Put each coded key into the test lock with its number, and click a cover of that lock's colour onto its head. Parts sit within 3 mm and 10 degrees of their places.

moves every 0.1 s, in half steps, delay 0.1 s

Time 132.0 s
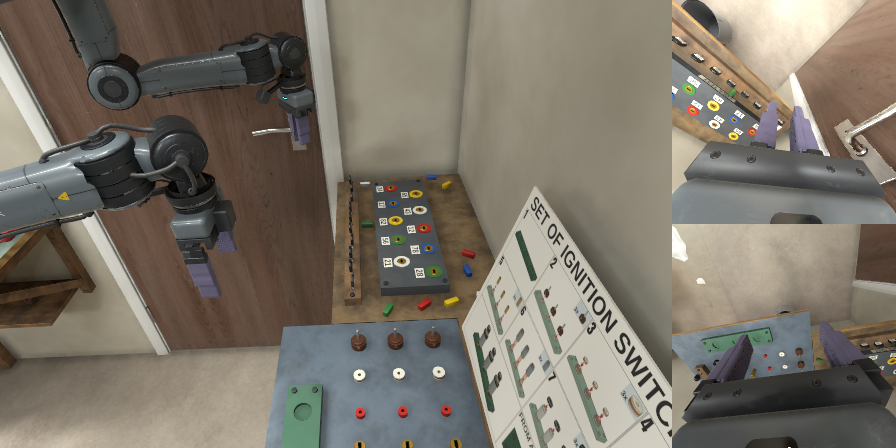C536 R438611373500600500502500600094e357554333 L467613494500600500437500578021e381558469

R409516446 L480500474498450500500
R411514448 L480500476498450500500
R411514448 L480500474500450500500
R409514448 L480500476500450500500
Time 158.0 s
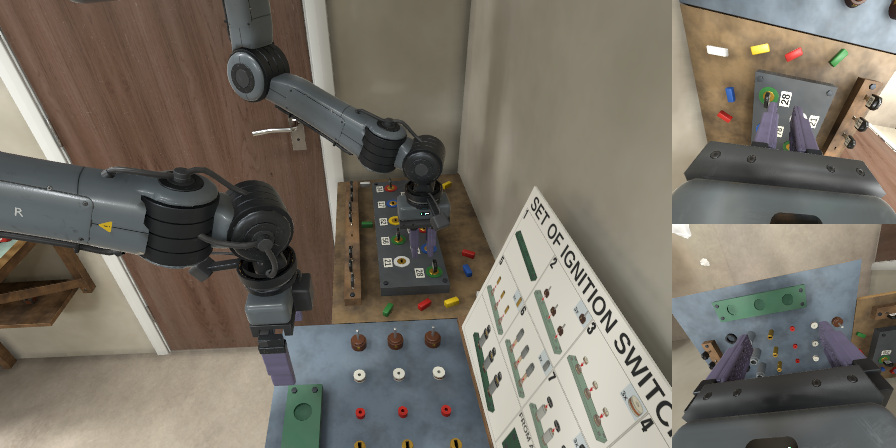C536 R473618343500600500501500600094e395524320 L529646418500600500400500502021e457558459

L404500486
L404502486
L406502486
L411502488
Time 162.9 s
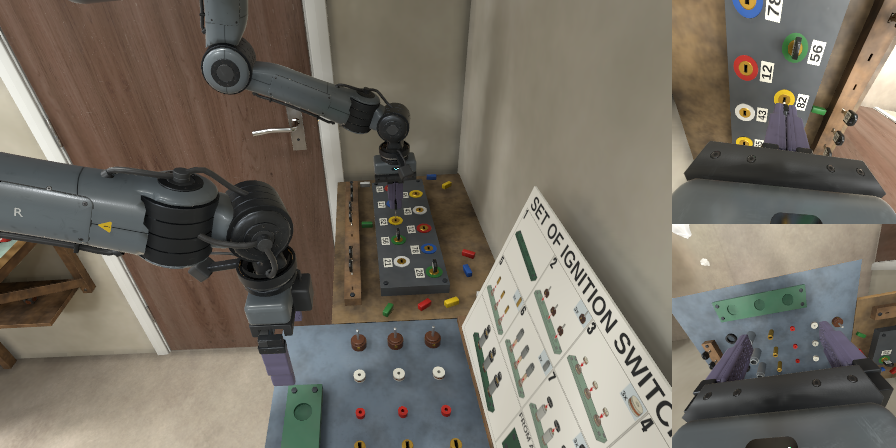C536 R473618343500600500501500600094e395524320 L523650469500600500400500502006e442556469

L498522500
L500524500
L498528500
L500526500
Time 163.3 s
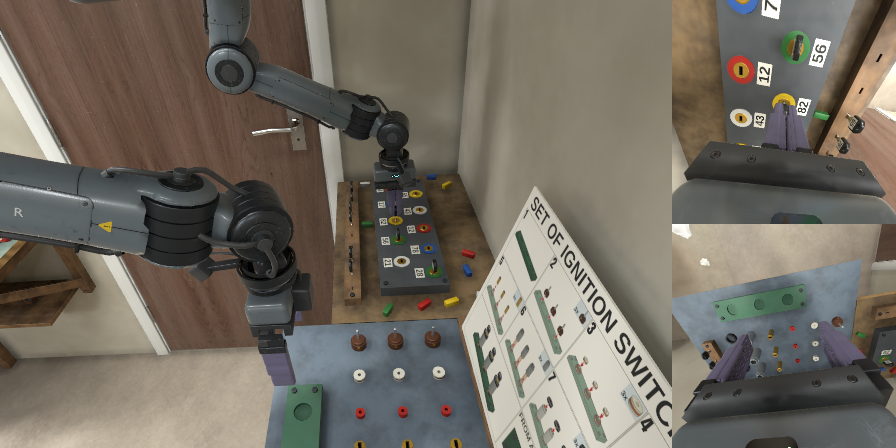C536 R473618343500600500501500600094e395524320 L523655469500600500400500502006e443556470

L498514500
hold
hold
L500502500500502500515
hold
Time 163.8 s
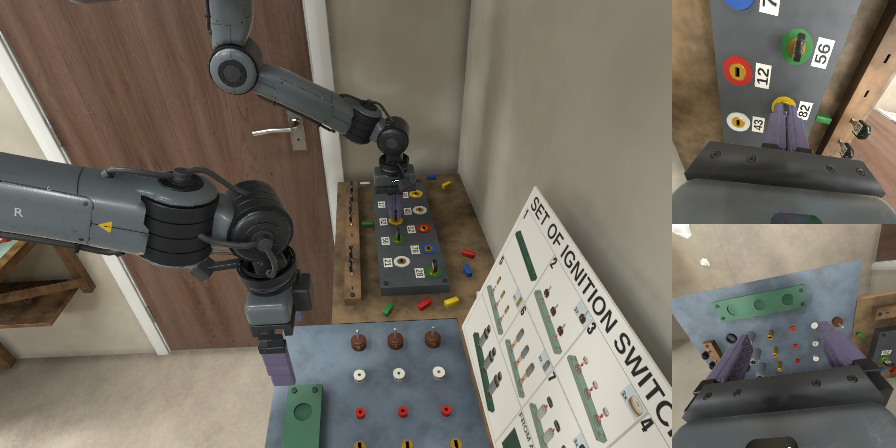C536 R473618343500600500501500600094e395524320 L523658469500600500400500502006e445556470

hold
hold
hold
hold
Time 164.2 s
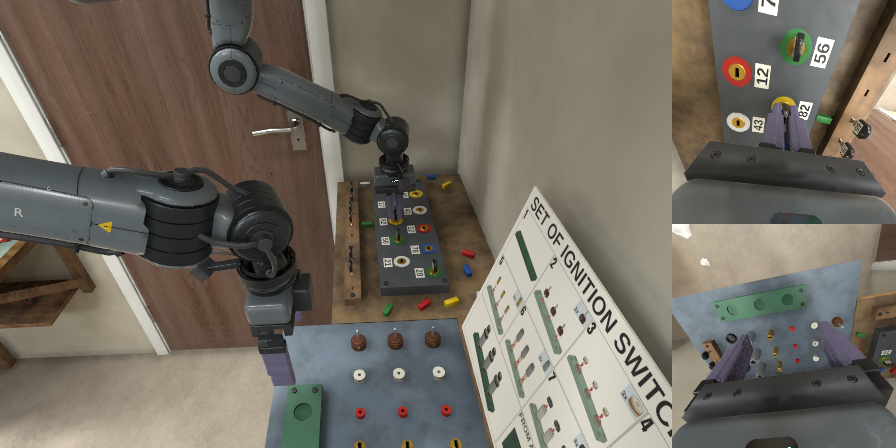C536 R473618343500600500501500600094e395524320 L522658469500600500400500503017e445556470

L500482500
L498448498
L476438500
L442454503e432478498
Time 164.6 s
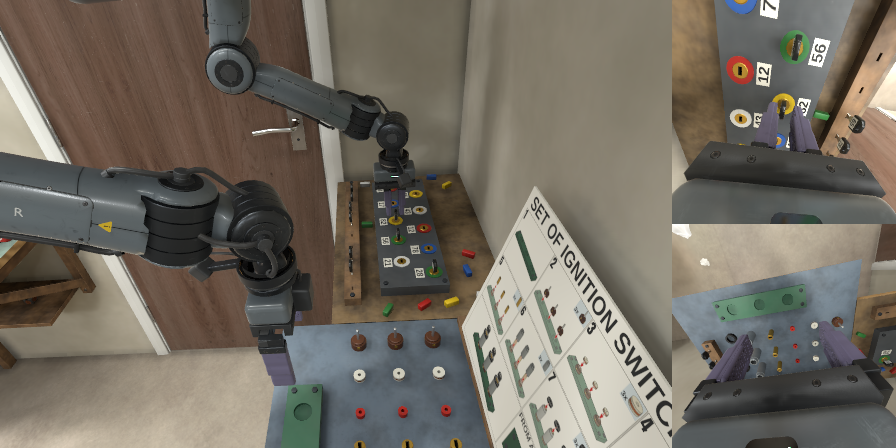C536 R473618343500600500501500600094e395524320 L522653469500600500400500503021e442556469

L412476506e420470503
L398492509e416464503
L408506506e430466506
L428522504e457476508
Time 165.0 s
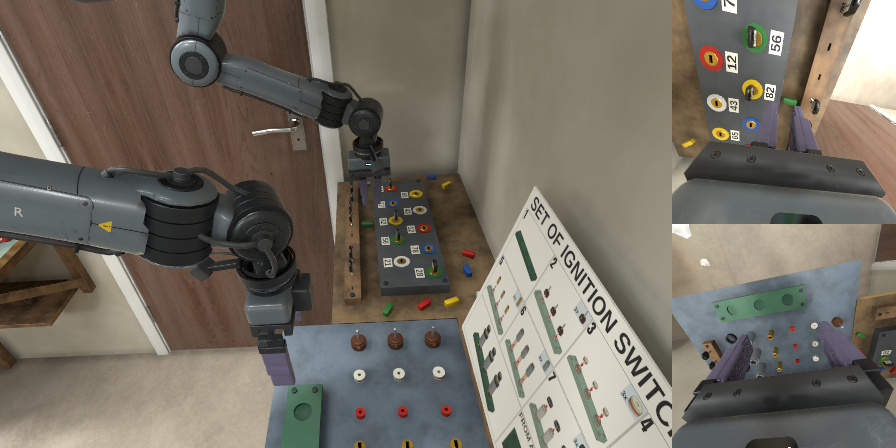C536 R473618343500600500501500600094e395523320 L505646470500600500400500503021e425549469

L458524504e478486506
L482512502e492496503
Le498500502
hold
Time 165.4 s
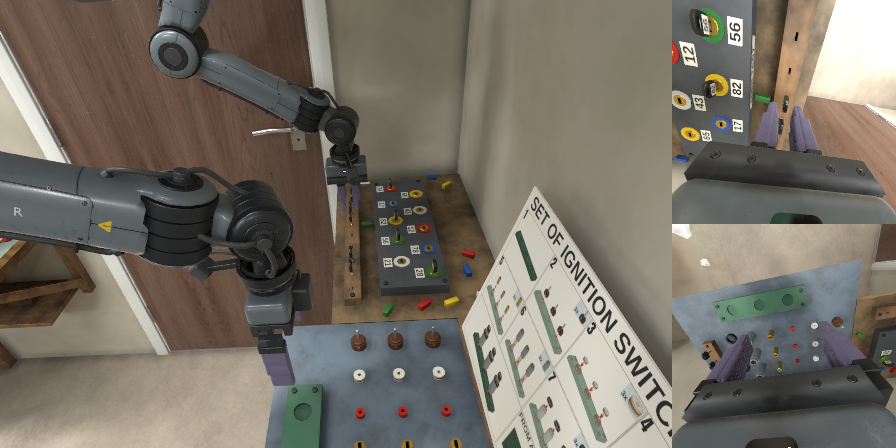C536 R473618343500600500501500600094e395523320 L495650471500600500400500503021e419546470

hold
L500518500
L500534500
L502536498
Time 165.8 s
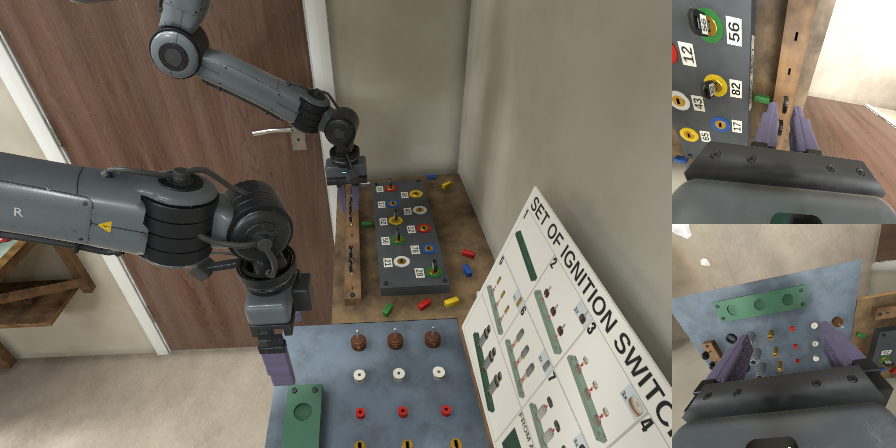C536 R473618343500600500501500600094e395523320 L495651471500600500400500503021e419546471

L500530500
L500518502
hold
hold
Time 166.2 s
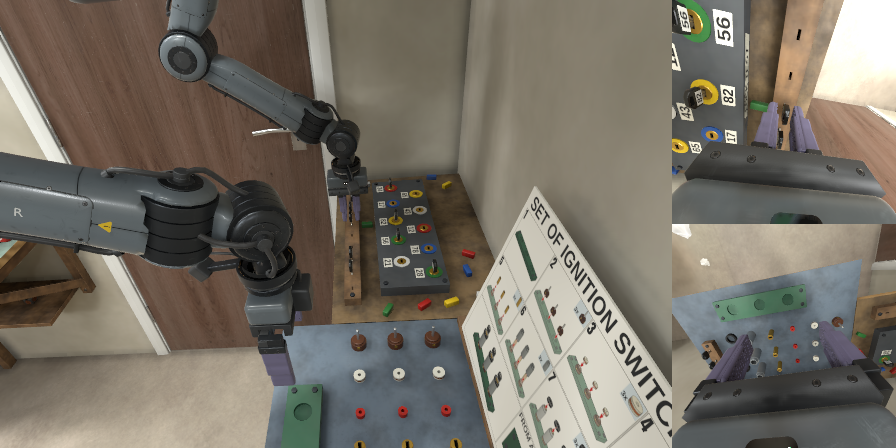C536 R473618343500600500501500600094e395523320 L495658471500600500400500503021e423548471

L500500500500500500479
hold
hold
hold
hold
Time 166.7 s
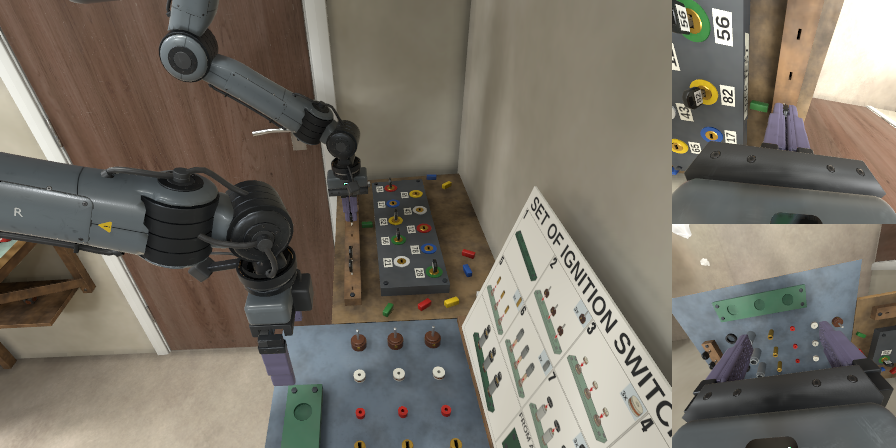C536 R473618343500600500501500600094e395523320 L495658471500600500400500503006e423548471

hold
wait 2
L500464500
L508434505
L536444523
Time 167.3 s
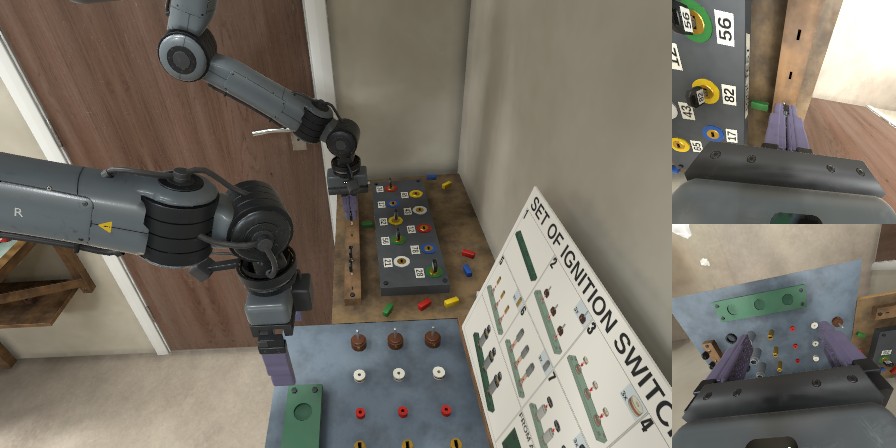C536 R473618343500600500501500600094e395524320 L495655471500600500400500503006e421547471

L570468540e543524490
L589486550e570534496
L589496554e582534499
L589498552e587530504
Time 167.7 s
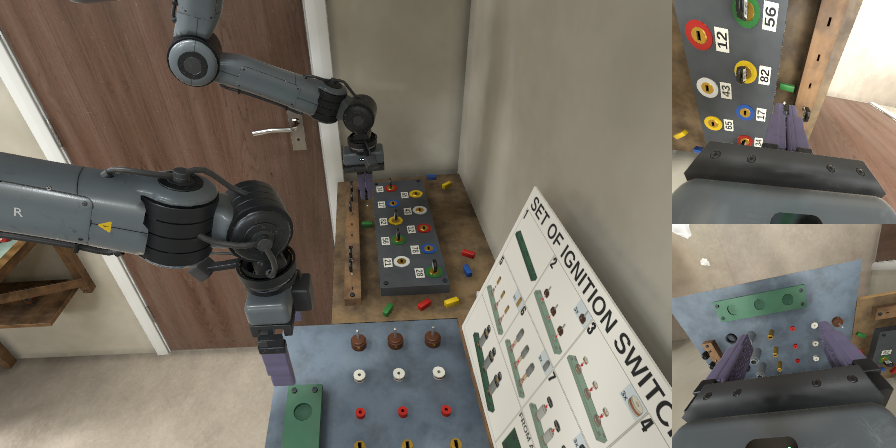C536 R473618343500600500501500600094e395523320 L508646479500600500400500503006e428551469

L591500554e589526512
L591500556e592520520
L587500553e591512526
L572512542
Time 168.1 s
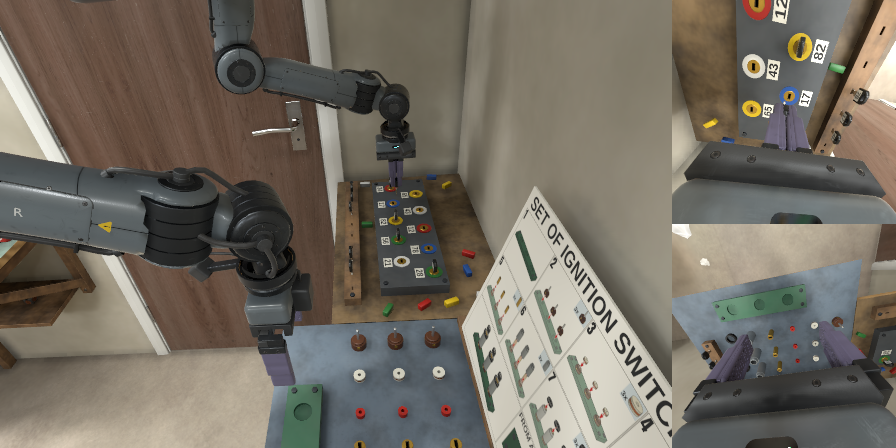C536 R473618343500600500501500600094e395523320 L528646491500600500400500503006e448557471

L551524530
L525518516
hold
hold
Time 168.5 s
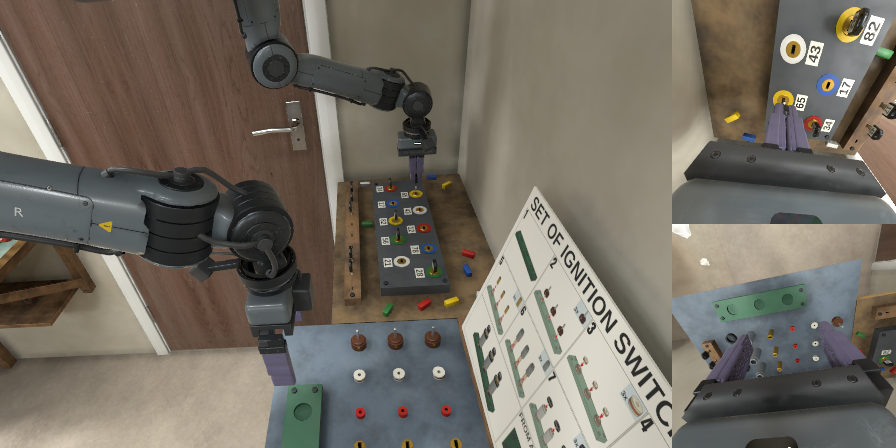C536 R473618343500600500501500600094e395523320 L540650498500600500400500503006e462557476

hold
hold
L500510500
L500518500
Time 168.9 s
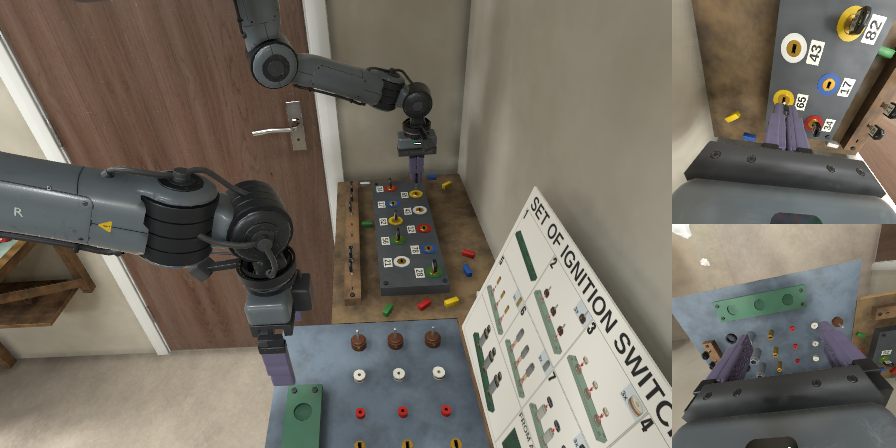C536 R473618343500600500501500600094e395523320 L540650498500600500400500503006e462557476

L502522500
L500526500
L500528500
L500524500
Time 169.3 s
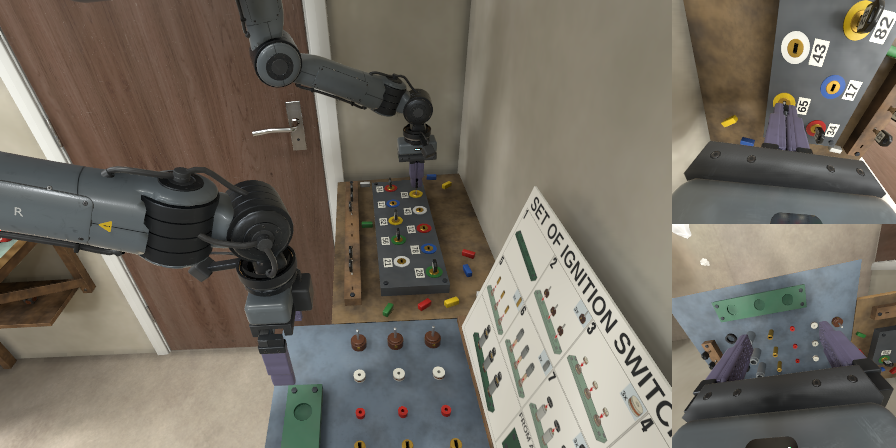C536 R473618343500600500501500600094e395523320 L540655498500600500400500503006e464557478

L500514500
hold
hold
L500502500500498500515
hold
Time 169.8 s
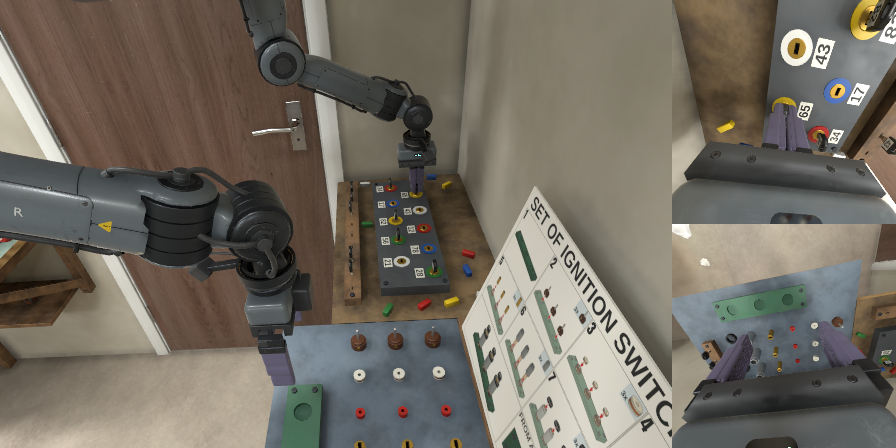C536 R473618343500600500501500600094e395523320 L540658498500600500400500503006e466557478

L498502500500500500500
hold
hold
hold
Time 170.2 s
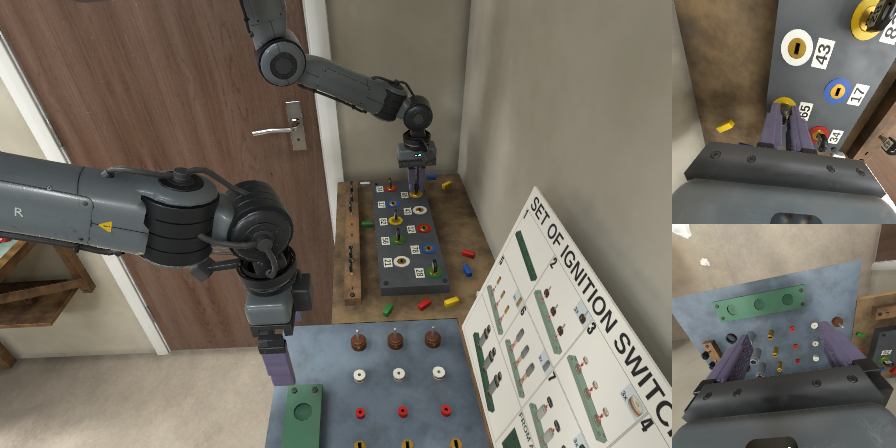C536 R473618343500600500501500600094e395523320 L540658498500600500400500502020e466557478

L500494500
L500468500
L496440500
L470438505
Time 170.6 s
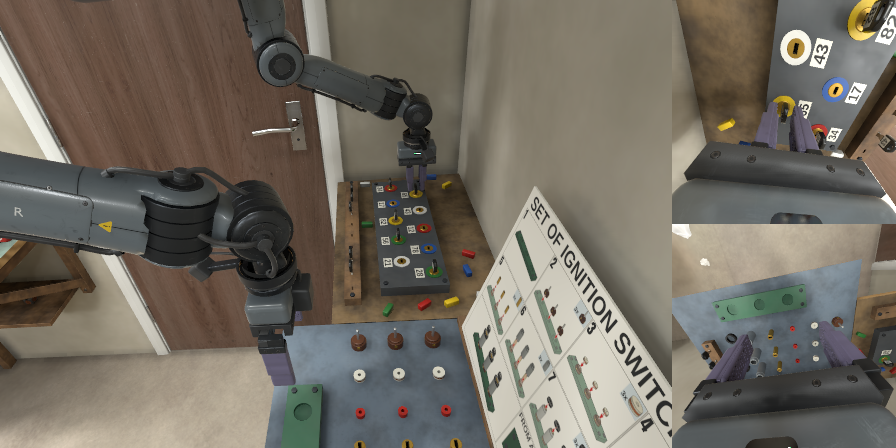C536 R473618343500600500501500600094e395523320 L540655498500600500400500502021e464557477

L441450509
L417472513
L405492516e424492485
L399502517
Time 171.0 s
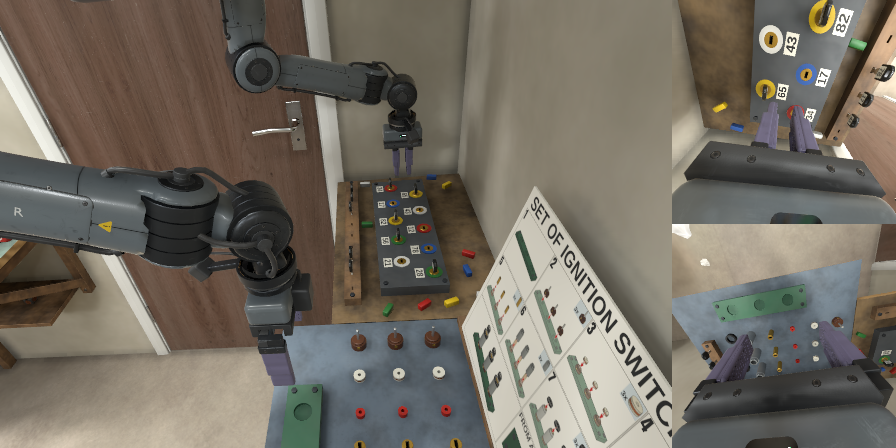C536 R473618343500600500501500600094e395523320 L528644500500600500400500502021e451557471

L399502519
L401502515
L407504516
L431522512
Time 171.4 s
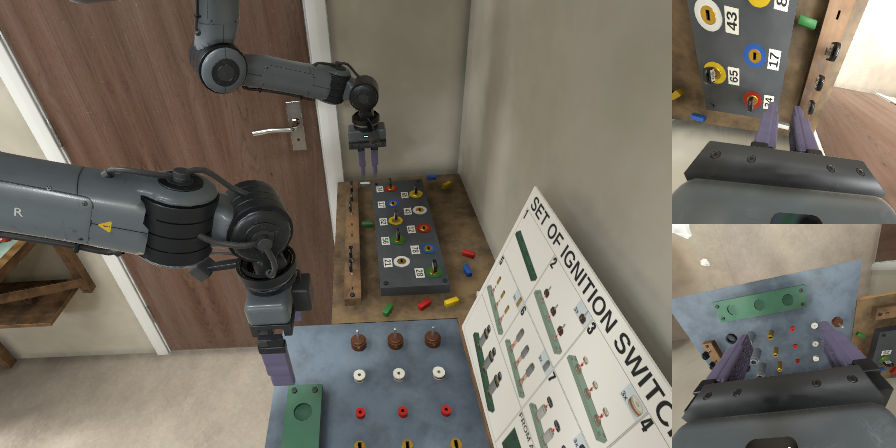C536 R473618343500600500501500600094e395524320 L506644503500600500400500502021e434553467

L459536508
L482526504
hold
hold
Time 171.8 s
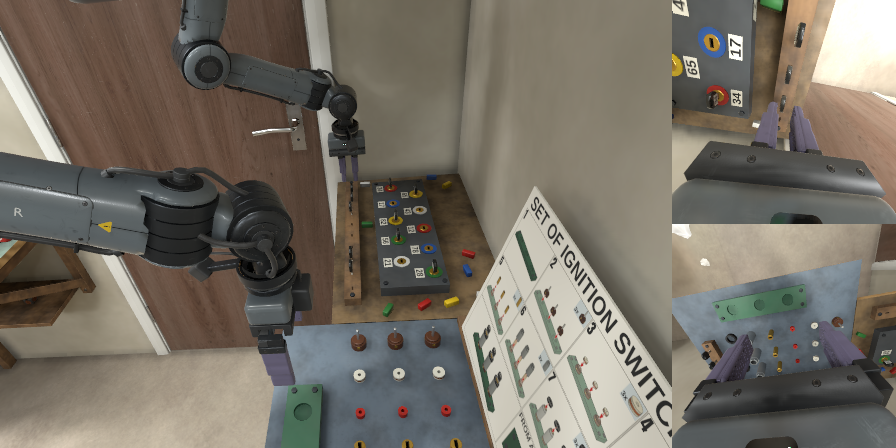C536 R473618343500600500501500600094e395524320 L495650505500600500400500502021e429551468

hold
L500518500e501498516
L500534500
L502536500
